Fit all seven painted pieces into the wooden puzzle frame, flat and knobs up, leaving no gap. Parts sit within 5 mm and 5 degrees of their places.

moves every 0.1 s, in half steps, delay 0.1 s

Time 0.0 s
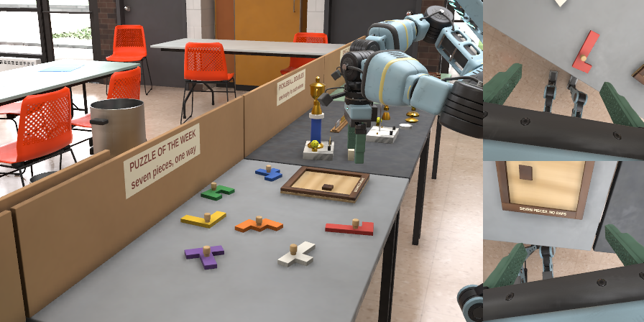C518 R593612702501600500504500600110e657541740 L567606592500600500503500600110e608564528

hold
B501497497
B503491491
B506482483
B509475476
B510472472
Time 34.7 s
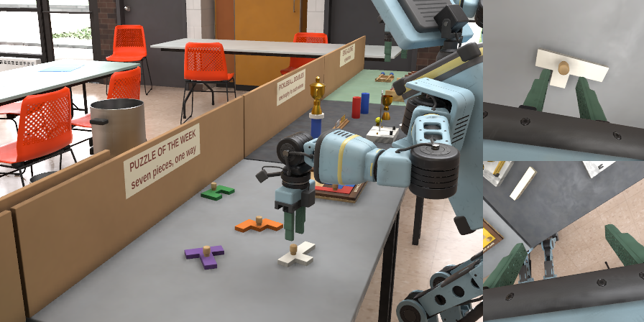C518 R641577790501600500569500573110e712532763 L528651572500600501558499582038e594596531

L497534503
L499542501
L500542500
L500532500e499506501
L499520501e500506500
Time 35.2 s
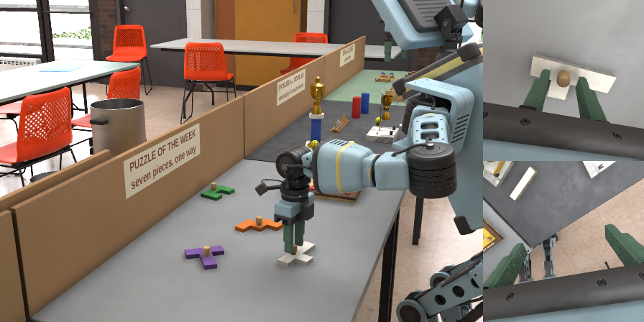C518 R641577790501600500569500573110e712532763 L528660572500600500558499582038e593596531

L499510501e500504500
L500506500
hold
hold
L500500500500500500462
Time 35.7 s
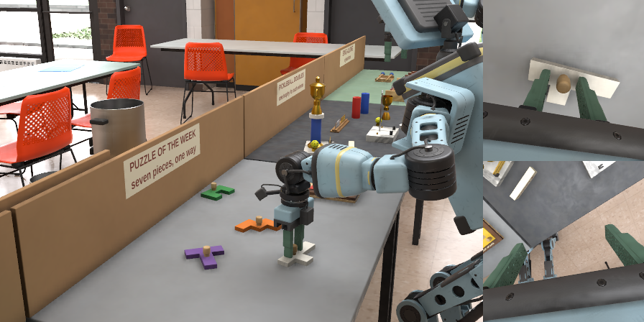C518 R641577790501600500569500573110e712532763 L528662572500600500558500582038e593597531

hold
hold
hold
hold
hold
L501480501
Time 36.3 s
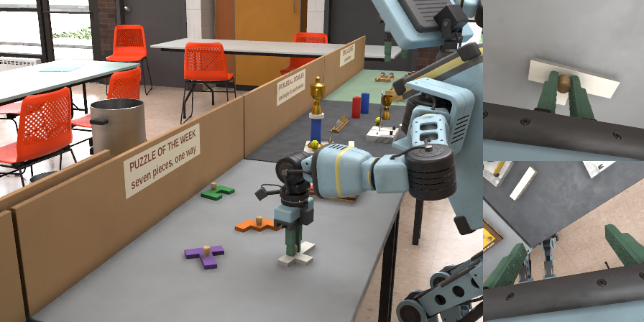C518 R641577790501600500569500573110e712532763 L528662572500600500558500582017e593597531

L502458506
L504442529500498500500e493498501
L508438557500496500500e473498508
L513450590499496499500e451494514
L519470612499494499500e433490521
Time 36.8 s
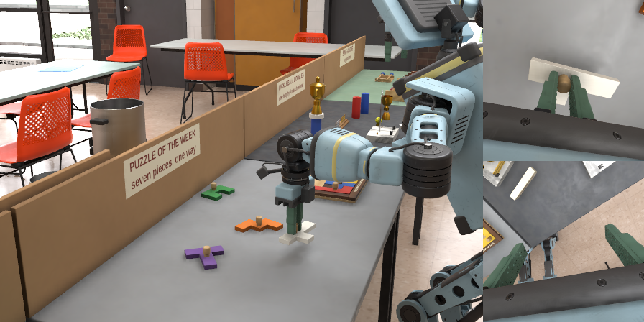C518 R642576790501600500569500573110e712532763 L529650581500600500556500583017e591596532

L519486622500492500500e420490533
L519496622500492500500e412490543
L519500622501494499500
L521500623501494499500
L521500623500492500500
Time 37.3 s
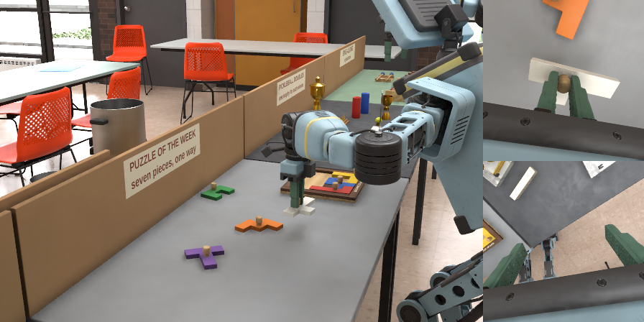C518 R641577790501600500569500573110e712532763 L534647614500600499551500586017e568593542

L519500622501492501500
L519500622503492500500
L519500622501492499500
L519500622500492500500e427476620
L519500624500492500500
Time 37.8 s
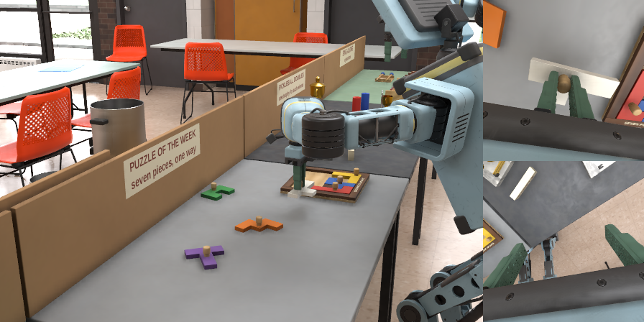C518 R641577790501600500569500573110e712532763 L539647648500600499545500590017e543587567

L518498623501494501500
L521500623503494500500
L519502622503492500500
L520504619500492500500
L517504610500494500500e499494613
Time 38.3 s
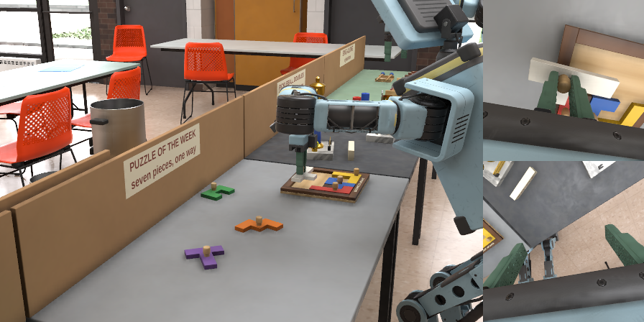C518 R641577790501600500569500573110e712532763 L544647681500600499538500593017e531583602

L515506596e505496594
L511506570503496500500e507500566
L507506544
L502502520
L500500506
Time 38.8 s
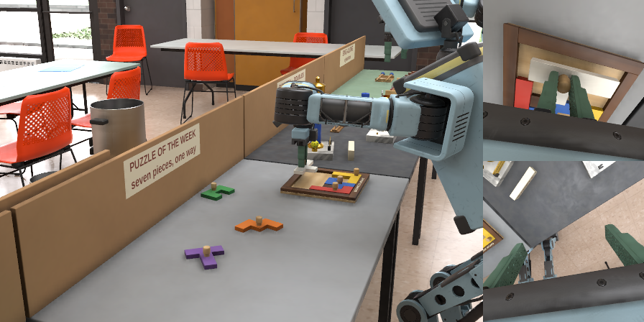C518 R641577790501600500569500573110e712532764 L547649701500600500534500594017e531583626

hold
hold
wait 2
L500510497
L500522497
L500532500
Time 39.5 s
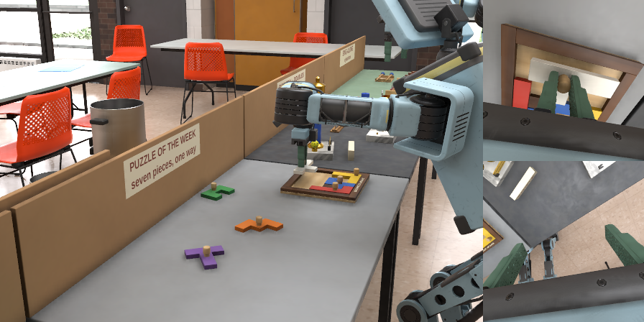C518 R641577790501600500569500573110e712532764 L547649701500600500535500594017e531584626

L500532500
L500526500
L500518500
L500514500
L497514500
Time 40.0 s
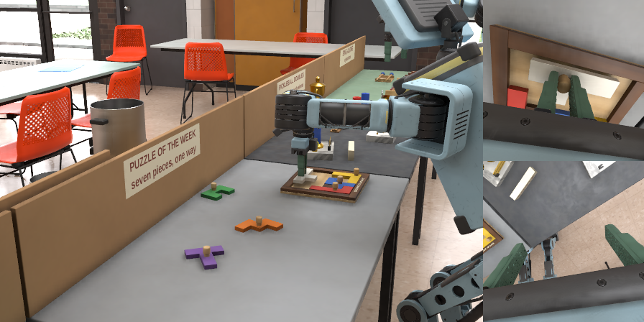C518 R641577790501600500569500573110e712532764 L547657701500600500535500594017e531587627

L497512500
L500510500
hold
hold
L500502500500500500510
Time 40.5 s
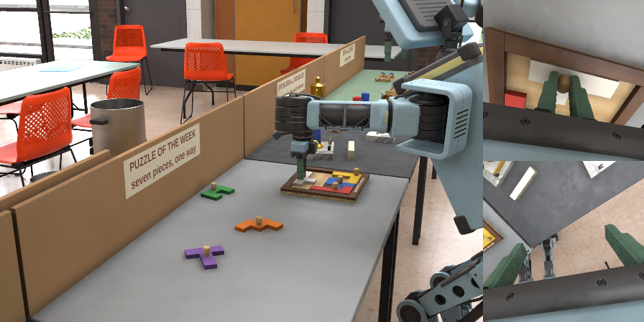C518 R641577790501600500569500573110e712532764 L546659701500600500535500594017e531589627

hold
L500502500
hold
L500496500
L500478500
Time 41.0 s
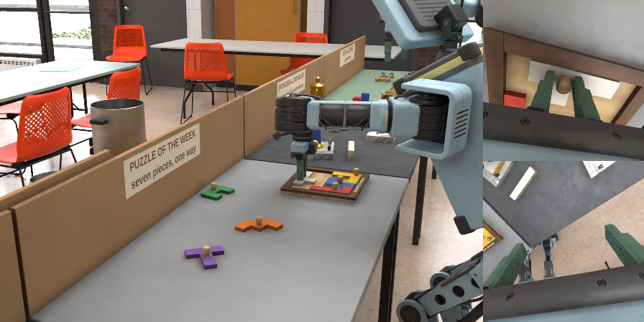C518 R641577790501600500569500573110e712532764 L546660701500600500535500594027e531589627

L493458498500500500512
L457450490501500504500e497470479
L415454482502500509500e495472464
L384470474504500510500e494484454
L370488471505500512500e495496459
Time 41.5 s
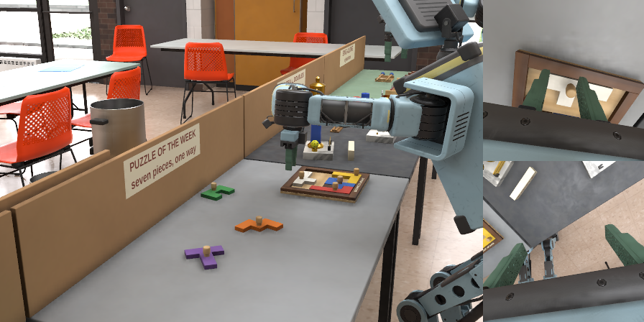C518 R642577790501600500569500573110e712532764 L534649698496600501535500594039e531584622

L364494470505500514500e498500464
L366500469505500514500e497504476
L366502472505500514500e498506486
L367504470505500514500e499510490
L376502474506500513500e499510501
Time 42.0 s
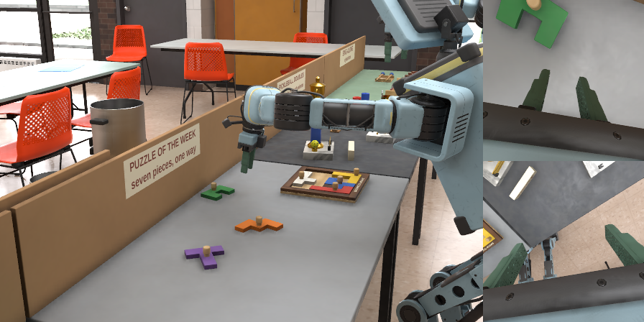C518 R642577790501600500569500573110e712532764 L497648690484599506535500594039e530584614

L390512475505498512500e498516510
L419510484504500510500e499510511
L448508490501500507500
L476504497
hold
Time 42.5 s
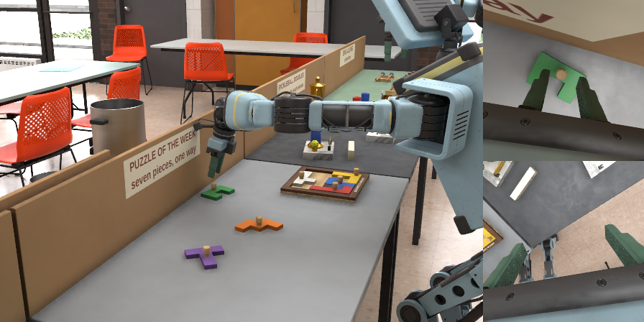C518 R641577790501600500569500573110e712532763 L475650684476597508534500594039e530586615

hold
L500500500
L500496500
L500480500
L500460500
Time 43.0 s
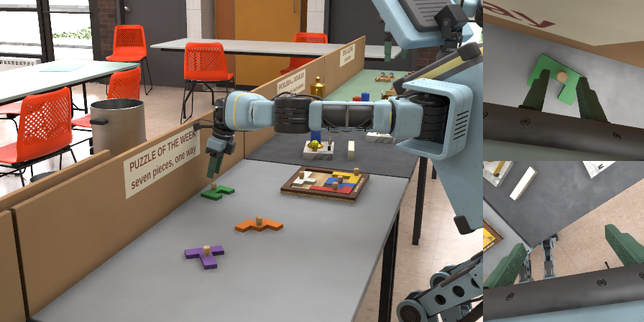C518 R641577790501600500569500573110e712532764 L475649684476597508534500594039e530587616

L503432500
L506408500
Re501500499 L515392492499500496500e505452493
L528390486498500491500e505450490
L554406474495500486500e506454476
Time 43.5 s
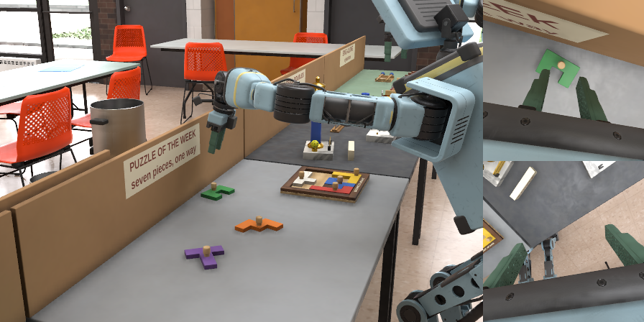C518 R641577790501600500569500573110e712532763 L477627683478597508534500594039e530579614

L579432462491500478500
L589464456490500477500
L586488459491500478500
L566502466493500483500
L542502479494500487500
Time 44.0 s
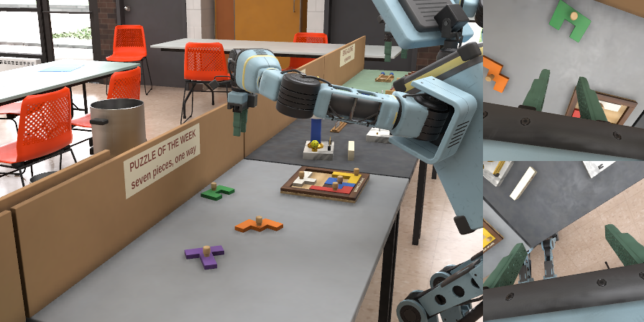C518 R641577790501600500569500573110e712531763 L498614673495600502534500594039e532572604

L522502489
hold
hold
hold
L488518508501500501500
L474538515502500506500
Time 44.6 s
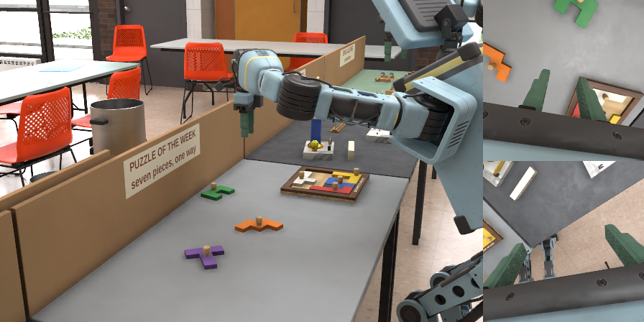C518 R641577790501600500569500573110e712531763 L502614671499600500534501594039e532572601

L458560521505500512500
L443574529508500515500e494522521
L433588533507498517500e494526529
L428594534506498519500e495534537
L433590533506500519500e496536538
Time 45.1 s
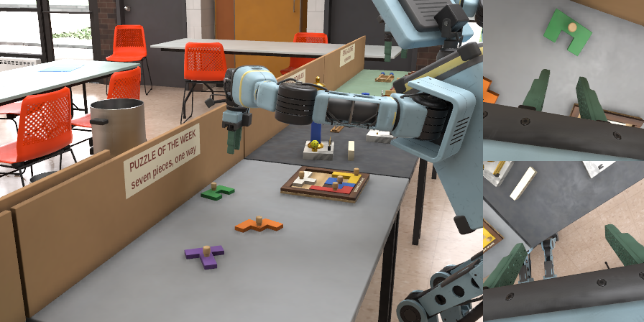C518 R641577790501600500569500573110e712531763 L489631677489599504534500594039e531578607

L440576532507500517500
L455556524506500513500
L472540514502500509500
L485518508
hold
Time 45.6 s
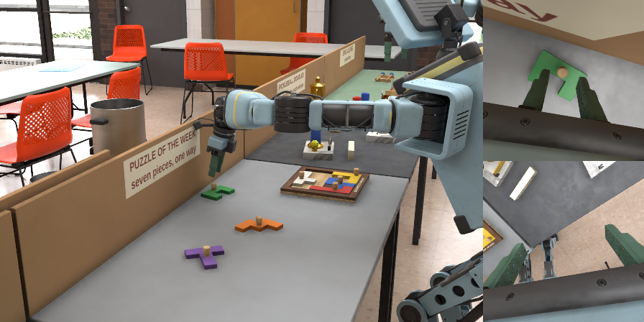C518 R641577790501600500569500573110e712531763 L475649684477597508533500594039e530586616

L499500501501500501500
L500498500
hold
L500496500
L500480500
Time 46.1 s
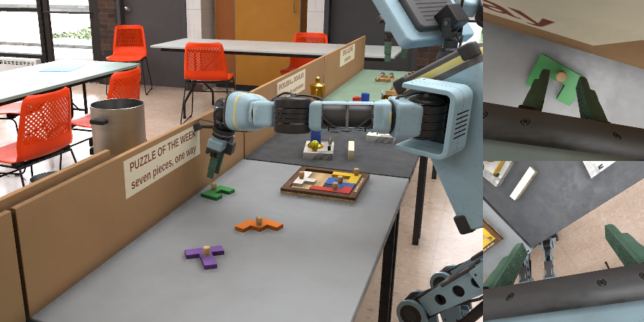C518 R641577790501600500569500573110e712531763 L475650684476597508533500594039e530587616

L500458500
L501432499
L506410498499500499500
Re499500499 L515392492499500496500e505450493
L528388486498500491500e506444489
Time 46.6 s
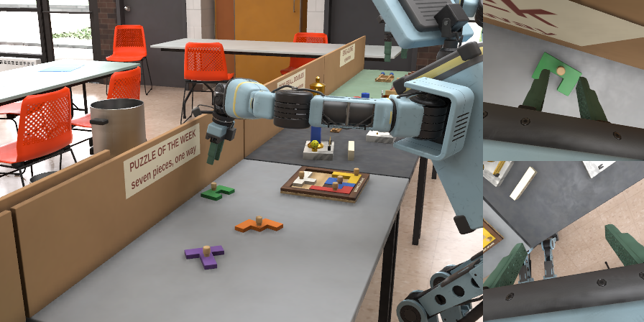C518 R641577790501600500569500573110e712531763 L475636684476597508533500594039e530582615

L556406472495500486500
L580432461491500478500
L588464454490500477500
L585490457491500478500
L564502467494500481500
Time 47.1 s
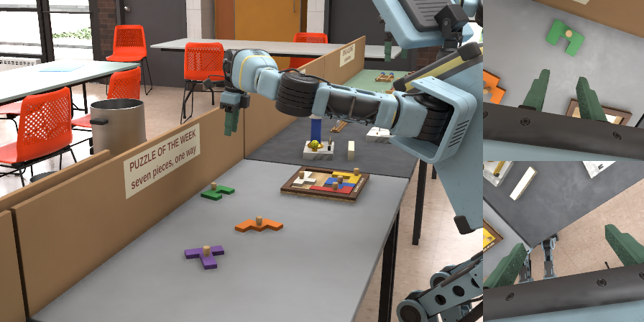C518 R642577790501600500569500573110e712531763 L491614676490599504533500594039e532572606

L542502479495500486500
L522504491
hold
L501502499
hold
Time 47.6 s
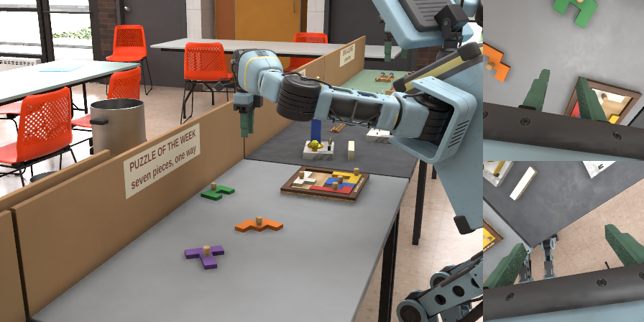C518 R641577790501600500569500573110e712531763 L502614671500600500534500594039e532573601

L499502501
L488516508500500503500e501496504
L474534513501500507500
L458556521505500512500
L443576529505500514500
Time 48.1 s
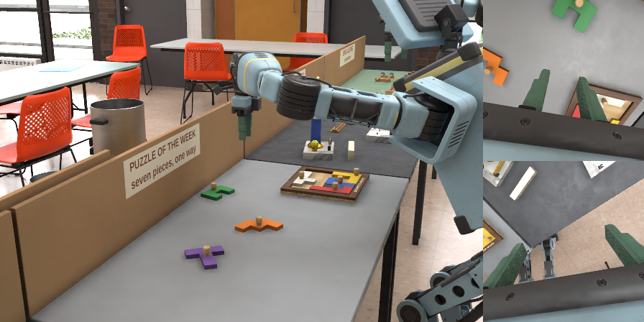C518 R642577790501600500569500573110e712531763 L499618673498600501533500594039e532573602

L433590533507500517500
L428594534509500519500
L433590533506500519500e496534538
L441578530505500517500e499528538
L456556523506500513500
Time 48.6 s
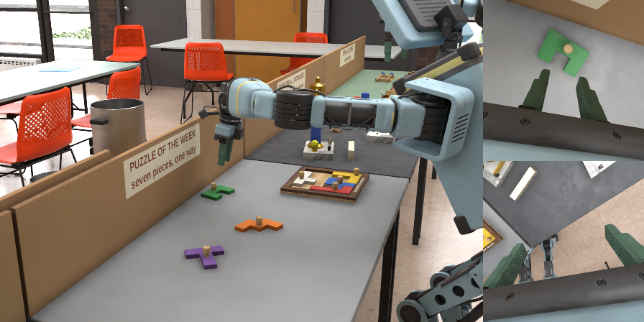C518 R641577790501600500569500573110e712531763 L482641681483598506533500594039e530582611

L469538514505500509500
L484520506
hold
hold
hold
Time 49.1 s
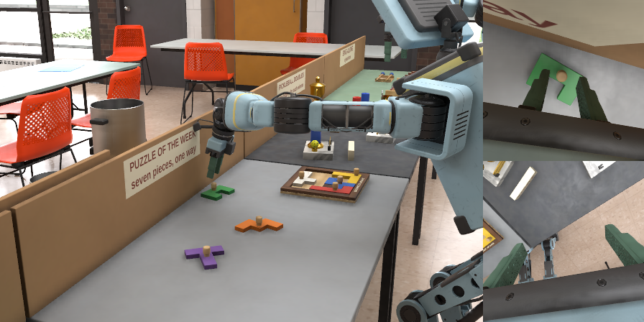C518 R641577790501600500569500573110e712531763 L475650684476597509533500594039e530587616

L500516500
L497534500
L497544500
L499542499
L500532500
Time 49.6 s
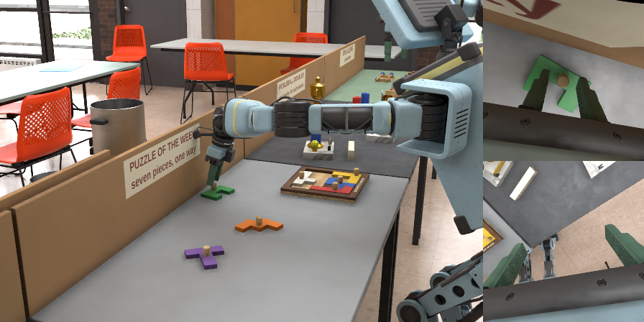C518 R641577790501600500569500573110e712531763 L474657684476597508533500594039e530590616

L501520501
L501510501
L500506500
hold
hold
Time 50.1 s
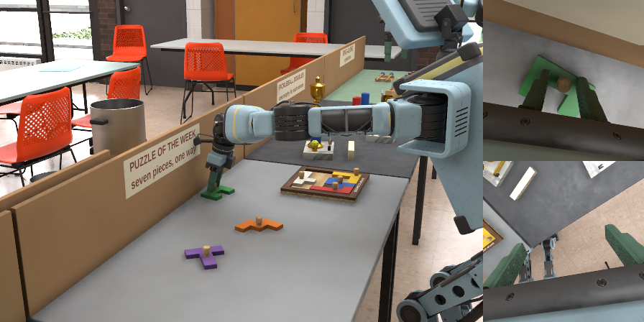C518 R641577790501600500569500573110e712531763 L474662684476597509533500594039e530592617

L500500500499500501462
hold
hold
hold
hold
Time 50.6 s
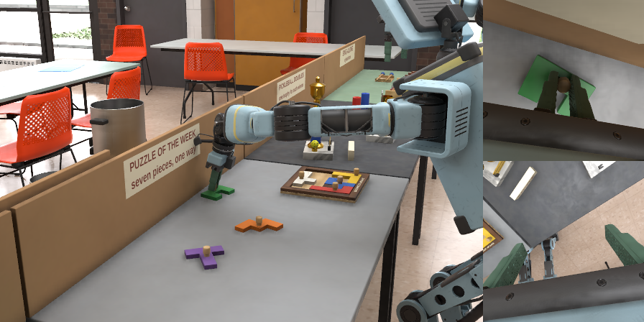C518 R641577790501600500569500573110e712531763 L474662684476597508533500594017e530592617

hold
L500480500
L506460500500502500500
L528442507501510499500e499468477
L557438513500522500500e499464466
L587450520500532500500e499472463
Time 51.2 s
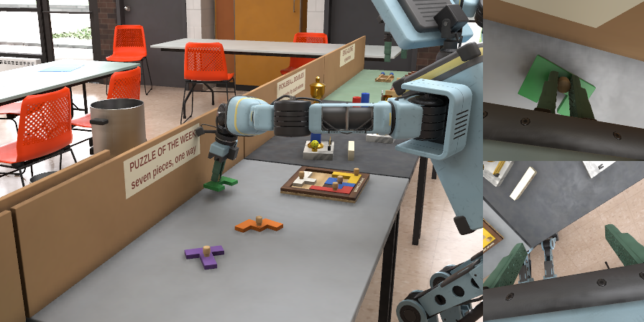C518 R641577790501600500569500573110e712531763 L478652685476597510538500592017e530589615

L608470525500540500500e501480467
L619488526499546499500e502488472
L622496526500548497500e501494480
L623500527500546497500e500498494
L623500527499546499500e500500506
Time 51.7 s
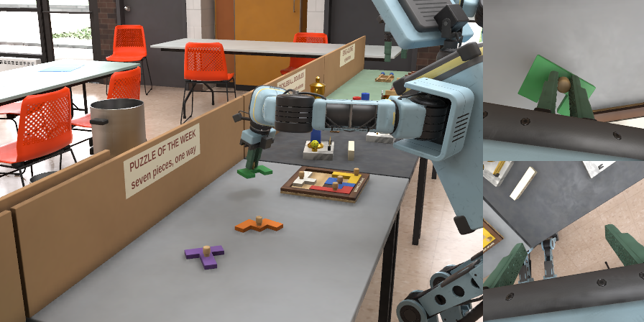C518 R641577790501600500569500573110e712531763 L508646692481597518571500570017e530583606

L623502527500546500500e499498511
L623502527501546499500e500494521
L623500527500546497500
L623500527499546499500
L623504525499546499500
